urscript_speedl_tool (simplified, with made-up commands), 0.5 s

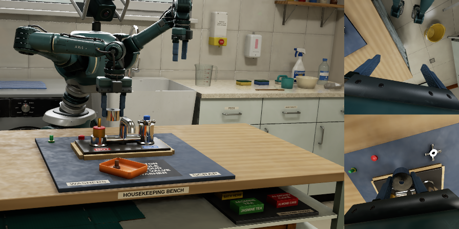R -179 344 1633, -1 100 1, 93 0 37, 48. L 42 181 2054, 0 100 0, 31 0 95, 110. Base. Camera 458, 1 20 98, 100 -6 0

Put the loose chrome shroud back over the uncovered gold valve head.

right: speedl(in_tool([-0.148, -0.103, -0.100, 0.00, 0.00, 0.00]), a=5)
right: rq_move(165)
left: speedl(in_tool([0.000, 0.000, 0.000, 0.00, 0.00, 0.00]), a=5)
left: rq_move(0)
set_base([0.000, 0.000, 0.000])
